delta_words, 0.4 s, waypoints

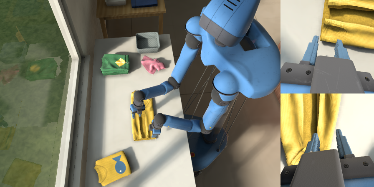R -102 1577 887, -14 99 -9, -91 -16 -39, 40. L 16 1597 757, -18 98 6, -6 -7 100, 40. Base. Camera 1676, -4 83 56, 100 5 0

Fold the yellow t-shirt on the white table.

R left 9 down 7 near 42 tipaway 6 ccw 25 tipright 1 close 1 L left 1 down 6 tipright 1
